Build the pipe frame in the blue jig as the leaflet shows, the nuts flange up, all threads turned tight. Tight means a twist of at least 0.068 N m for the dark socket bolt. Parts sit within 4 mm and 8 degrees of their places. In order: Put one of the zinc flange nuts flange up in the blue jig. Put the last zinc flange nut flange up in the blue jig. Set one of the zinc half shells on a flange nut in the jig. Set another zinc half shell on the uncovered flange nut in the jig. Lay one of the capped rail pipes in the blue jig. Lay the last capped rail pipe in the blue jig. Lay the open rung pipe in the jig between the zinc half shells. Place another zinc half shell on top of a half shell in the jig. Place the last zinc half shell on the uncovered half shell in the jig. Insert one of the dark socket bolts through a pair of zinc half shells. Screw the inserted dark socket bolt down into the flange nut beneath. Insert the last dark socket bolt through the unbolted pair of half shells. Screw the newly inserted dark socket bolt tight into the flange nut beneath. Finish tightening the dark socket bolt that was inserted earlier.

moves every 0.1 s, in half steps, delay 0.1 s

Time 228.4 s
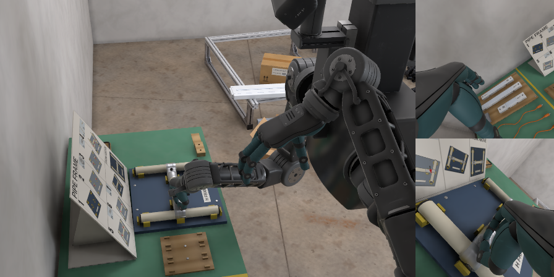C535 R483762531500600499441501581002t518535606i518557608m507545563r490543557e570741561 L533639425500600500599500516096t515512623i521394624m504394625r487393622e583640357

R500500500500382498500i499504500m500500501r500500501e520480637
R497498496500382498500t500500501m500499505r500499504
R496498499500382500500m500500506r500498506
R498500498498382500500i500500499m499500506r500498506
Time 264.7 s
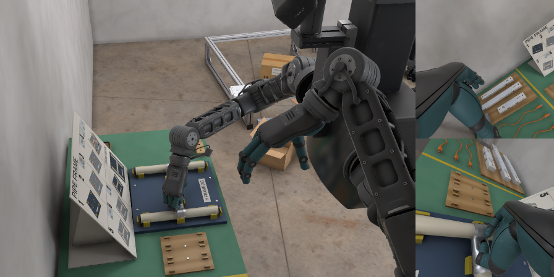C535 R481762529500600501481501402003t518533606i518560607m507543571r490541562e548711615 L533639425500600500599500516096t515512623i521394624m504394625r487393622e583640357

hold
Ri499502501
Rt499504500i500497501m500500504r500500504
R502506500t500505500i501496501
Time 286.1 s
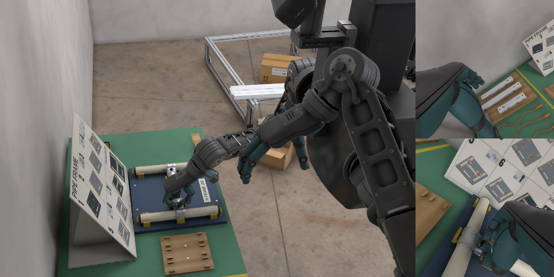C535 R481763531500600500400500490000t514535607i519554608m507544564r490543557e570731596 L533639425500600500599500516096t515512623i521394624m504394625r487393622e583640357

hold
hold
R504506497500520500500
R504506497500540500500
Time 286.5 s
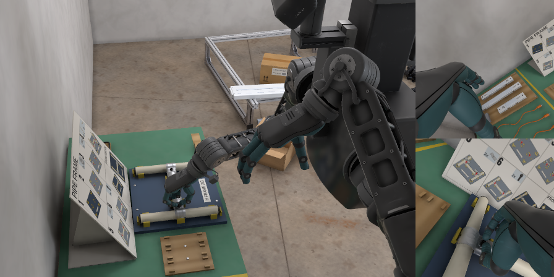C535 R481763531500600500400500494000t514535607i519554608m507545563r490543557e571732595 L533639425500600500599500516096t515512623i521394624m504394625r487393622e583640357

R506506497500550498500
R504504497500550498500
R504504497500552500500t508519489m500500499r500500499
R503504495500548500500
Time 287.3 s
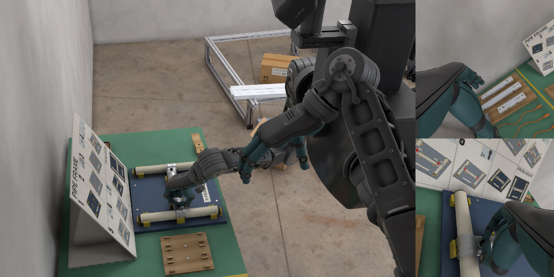C535 R482763531501600499409501542000t514536607i519554608m507545563r490543556e573738578 L533639425500600500599500516096t515512623i521394624m504394625r487393622e583640357

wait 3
R500500498
Rt509518488i503484489
hold
hold
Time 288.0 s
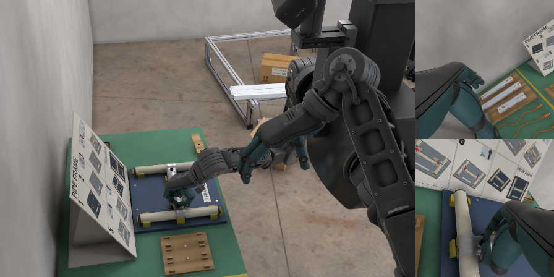C535 R482763532501600500409501542000t516536607i519554608m507545563r490543556e573738578 L533639425500600500599500516096t515512623i521394624m504394625r487393622e583640357

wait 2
Rt506516490i503487492
Rt503507496i501494497
Rt500499500i500501500
Rt500497500i500503500
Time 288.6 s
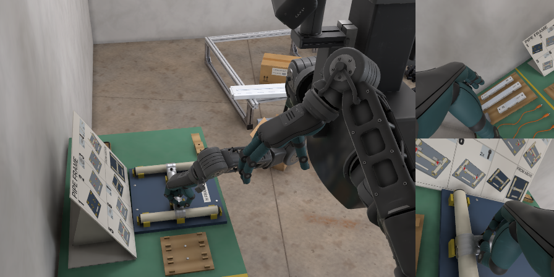C535 R482763532501600500409501542000t516536607i519554608m507545563r490543556e573738578 L533639425500600500599500516096t515512623i521394624m504394625r487393622e583640357

Rt500495501i499505500
Rt500496500i499507500m500499504r500498504
R500500502t501499500m500498507r500499505
Rt501501499i500502499m500498507r500499506
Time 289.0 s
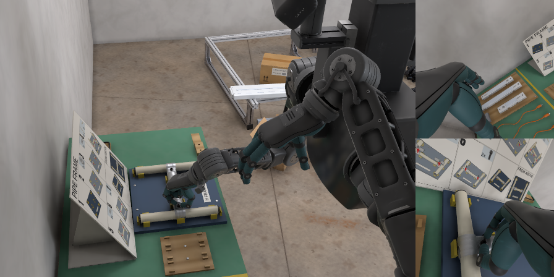C535 R482763531501600499409501542006t517532607i518561608m507544566r490542559e573738578 L533639425500600500599500516096t515512623i521394624m504394625r487393622e583640357

Rm499500506r500499506
R500500498m499500505
R499500496500498500500m500500502r500499503
R499500496500462500500m500500502
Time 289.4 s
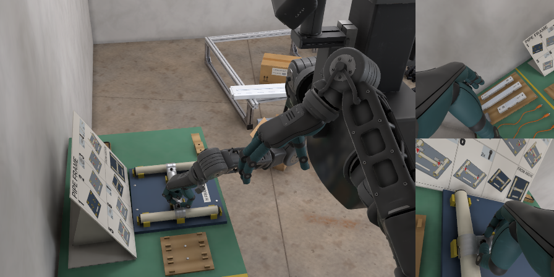C535 R482763531501600499409501542004t517533606i518561607m506543573r490541565e573738578 L533639425500600500599500516096t515512623i521394624m504394625r487393622e583640357

R498500498502414500500r500500501
R498500502502384500500
R500500502500376498500
R499500496498376498500
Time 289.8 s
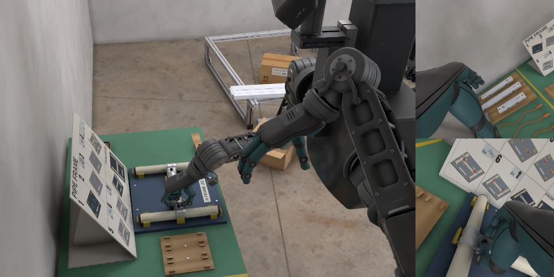C535 R482763530501600501403502474004t517533606i518561607m506543574r490541566e569729599 L533639425500600500599500516096t515512623i521394624m504394625r487393622e583640357

R499498496498380498500
R498496500498414500500
R498498500498458500500
hold
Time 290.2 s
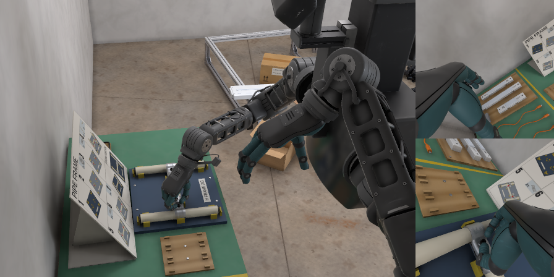C535 R481763530500600501435501424004t517533606i518561607m506543574r490541566e558716613 L533639425500600500599500516096t515512623i521394624m504394625r487393622e583640357

hold
hold
R500502502t500505500i500496501
R500504500
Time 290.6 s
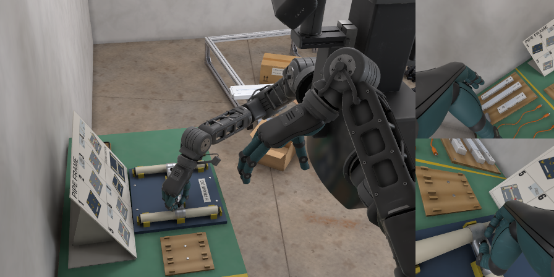C535 R482763530500600501436501424003t517534607i518560608m506543574r490541566e558716613 L533639425500600500599500516096t515512623i521394624m504394625r487393622e583640357

Ri500495500
Rt500497500i501495500
R500502498i501495500
Rt501501498i501497498
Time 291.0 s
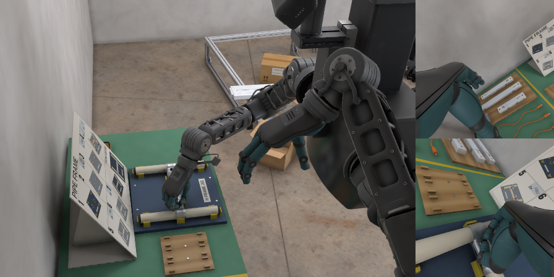C535 R481763530500600501436501424000t517534607i519554608m506543574r490541566e558716613 L533639425500600500599500516096t515512623i521394624m504394625r487393622e583640357

Rm500500499r500500499
Rt500505498i500497498m500500498r500500498
Rt500504499m500500497r500500497
hold
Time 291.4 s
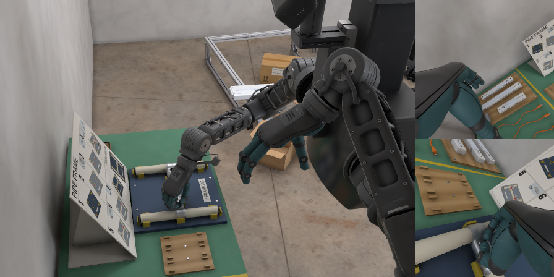C535 R481763530500600501435501424000t517535606i519555608m506543571r490541563e558716613 L533639425500600500599500516096t515512623i521394624m504394625r487393622e583640357

Rt501505498i501495497m500500498r500500498
Ri501494497m500500498
Rt500506498
Rt501507497i502493496r500501499
hold
R502502500t501508496i502492495m500500499r500501498
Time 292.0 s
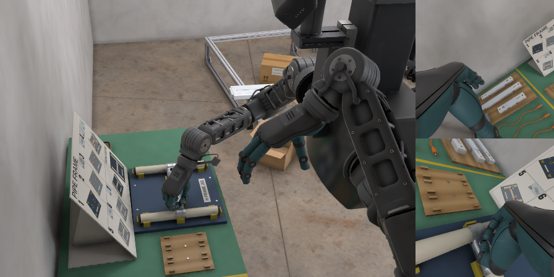C535 R481763530500600501435501424000t518535606i520554608m506543569r490542561e558716613 L533639425500600500599500516096t515512623i521394624m504394625r487393622e583640357

hold
R506504499500502498500t500510495i500491495m500501498
R506504499500518498500
R506504499500538500500t501511494i500490494r500500499
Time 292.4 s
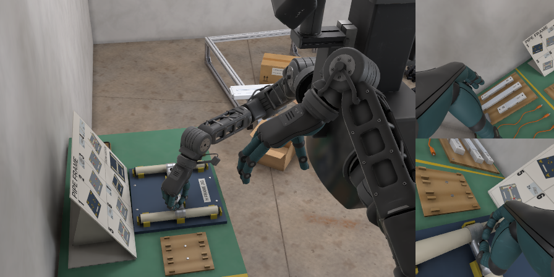C535 R481763530501600500432501427000t517535606i520554608m506544567r490542560e559717613 L533639425500600500599500516096t515512623i521394624m504394625r487393622e583640357

R504504499500550500500
R502504502500554500500t503512494i502488493m500500499
R502504502500554500500t504513493m500500498r500500499
R502504502502550500500t505514493i503487492
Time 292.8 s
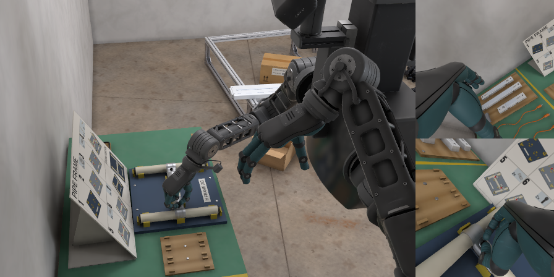C535 R481763530500600500411500455000t515535606i520554608m506544566r490542559e566724606 L533639425500600500599500516096t515512623i521394624m504394625r487393622e583640357

R502504502502534500500
R502504502t506515491i502486491m500500499r500501499
R503504504500504500500
Rt506517490i503485490
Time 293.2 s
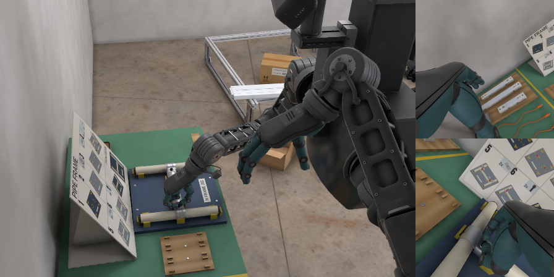C535 R481763530501600500405501468000t514535606i519555608m506544565r490543558e568727602 L533639425500600500599500516096t515512623i521394624m504394625r487393622e583640357

hold
Rt506518489i503484489m500501499r500500499
hold
R503504504500512500500
R503504504500532500500
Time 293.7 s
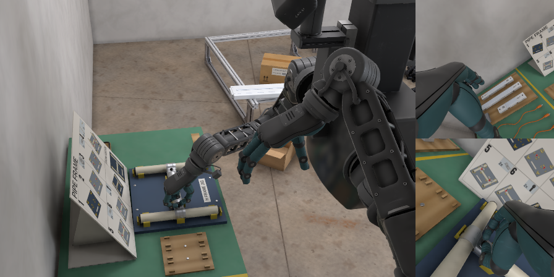C535 R481763530501600500404501471000t514535606i519555608m506545564r490543557e568728601 L533639425500600500599500516096t515512623i521394624m504394625r487393622e583640357

R503504504500548500500
R503504504500556500500
R503504504500546500500
R503504504502526500500
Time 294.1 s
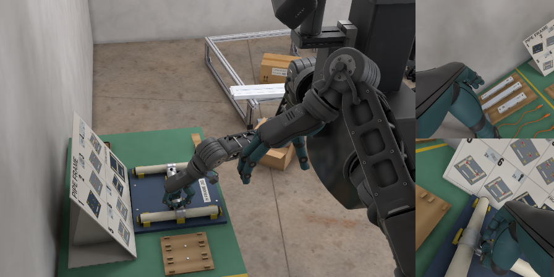C535 R482763530500600499400500503000t513535606i519555608m506545564r490543557e572734591 L533639425500600500599500516096t515512623i521394624m504394625r487393622e583640357

hold
Rt509518489m500500499r499501499
hold
hold
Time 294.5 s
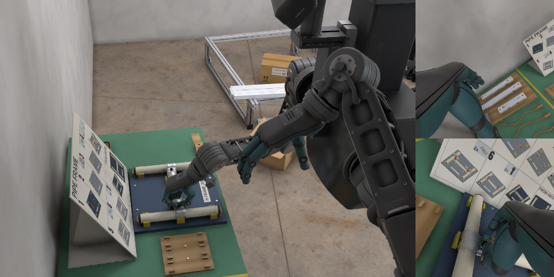C535 R482763530501600500400501506000t513535606i519555608m506545563r489544556e572734589 L533639425500600500599500516096t515512623i521394624m504394625r487393622e583640357

R503504506
R503504506500504500500
R503504506500522500500
R505504505500542500500e505516459
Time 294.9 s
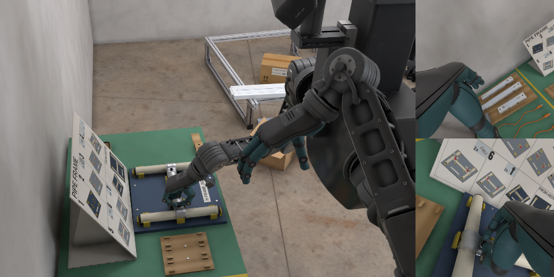C535 R482763530500600500400500508000t514535607i519555608m506545563r489544556e572735588 L533639425500600500599500516096t515512623i521394624m504394625r487393622e583640357

R505504505500554500500
R505504505500552500500
R505504505500534498500
R505504507502516498500
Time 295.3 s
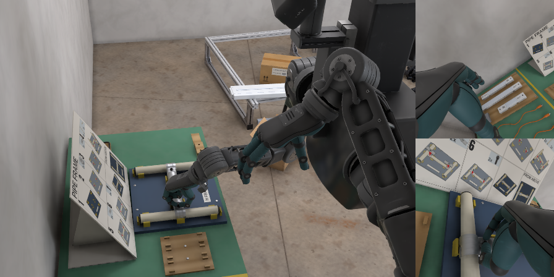C535 R482763530500600499408501540000t515535607i519555608m506545563r489544556e573738578 L533639425500600500599500516096t515512623i521394624m504394625r487393622e583640357

R505504507502504500500
hold
Rt508519489i503485490
R503500504
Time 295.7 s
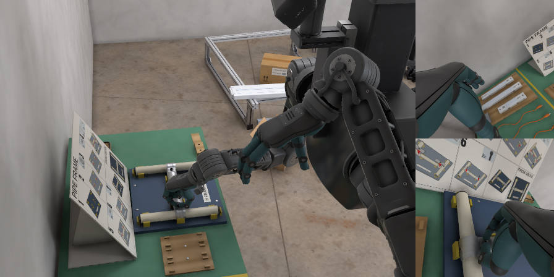C535 R482763530500600499409501542000t516535607i519555608m506545563r489544556e573739577 L533639425500600500599500516096t515512623i521394624m504394625r487393622e583640357

hold
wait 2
R500500502500500500500
hold
hold
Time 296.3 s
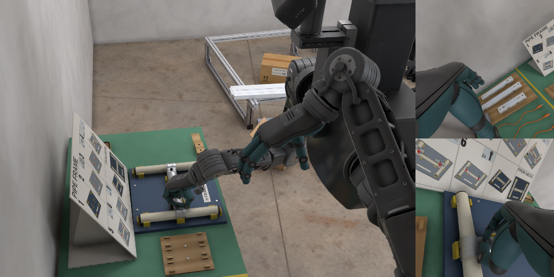C535 R482763530501600500409501542000t517535607i519555609m506545563r489544556e572739577 L533639425500600500599500516096t515512623i521394624m504394625r487393622e583640357

hold
Rt505514492i502489493
Rt501504498i500496498
Rt500499500i500501500
R502500502t500496501i500504500
Rt500494501i500507500m500500501
Rt500497500m500499505r500498504
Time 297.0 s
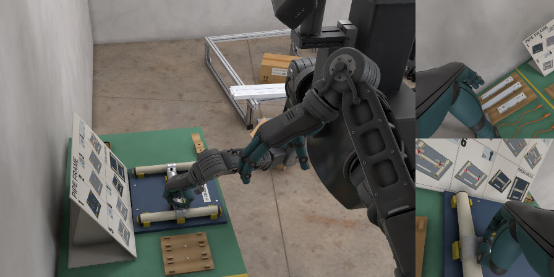C535 R482763530501600500409501542004t517533608i519557609m506545563r489544556e572739577 L533639425500600500599500516096t515512623i521394624m504394625r487393622e583640357

Rt501500499m500499506r501497506
Ri500501499m500500506r501497506
Ri499500499m500500506r500499505
R501500504t500501499m500499505r500500504
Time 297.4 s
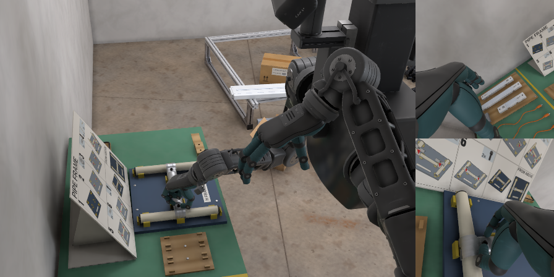C535 R482763530501600500409501542007t517531607i519562608m506544569r490540562e572739577 L533639425500600500599500516096t515512623i521394624m504394625r487393622e583640357

R503500506r500500503
Rr500500502
Rm500500501
hold
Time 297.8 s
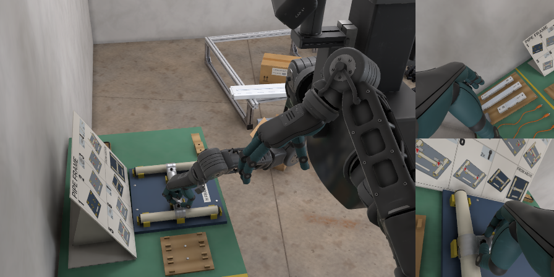C535 R482763531501600500409501542005t517532606i518562608m506543574r490540566e573739577 L533639425500600500599500516096t515512623i521394624m504394625r487393622e583640357

hold
R498492511
R496486521500494500500
R492486536500474500500
R490494546500454500500
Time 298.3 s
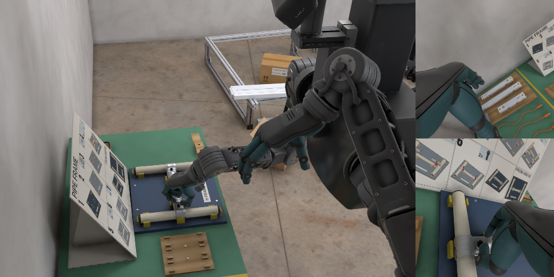C535 R482761534501600499407501536005t517532606i518562608m506543574r490540566e573737582 L533639425500600500599500516096t515512623i521394624m504394625r487393622e583640357

R487500565502438498500
R485502576502432498500
R484500582500430500500
R484500582498432500500
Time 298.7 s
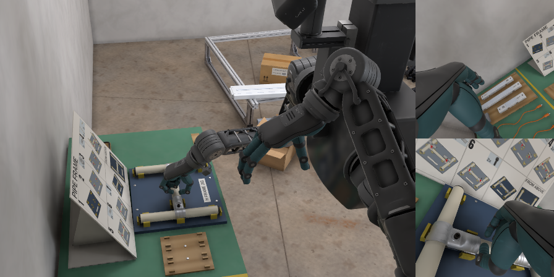C535 R479761547501600501400501497005t517532606i518562608m506543574r490540566e575726605 L533639425500600500599500516096t515512623i521394624m504394625r487393622e583640357

R484500582498432500500
R484500582500432498500
R484498580500432498500
R485498574500436500500e468402561
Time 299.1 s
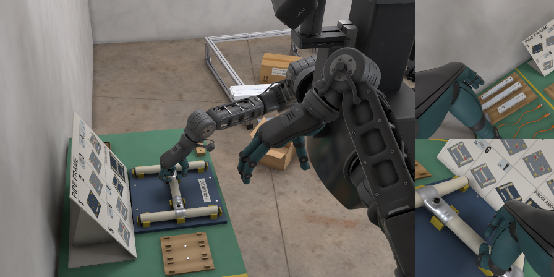C535 R475761565501600502416502446005t517532606i518562608m506543574r490540566e571704626 L533639425500600500599500516096t515512623i521394624m504394625r487393622e583640357

R487500555498448500500e473436533
R494504534498462500500
R495508519498478500500
R497512517
